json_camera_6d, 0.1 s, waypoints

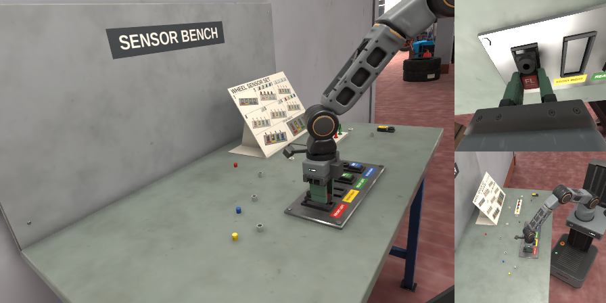R 239 106 756, 14 93 34, 64 -35 69, 29. Base. Camera 435, -13 -93 -34
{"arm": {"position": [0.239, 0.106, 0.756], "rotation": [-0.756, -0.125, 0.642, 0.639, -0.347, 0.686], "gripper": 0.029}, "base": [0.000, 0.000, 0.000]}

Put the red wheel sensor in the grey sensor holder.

{"arm": {"position": [0.239, 0.111, 0.758], "rotation": [-0.752, -0.135, 0.645, 0.647, -0.341, 0.682], "gripper": 0.000}, "base": [0.000, 0.000, 0.000]}
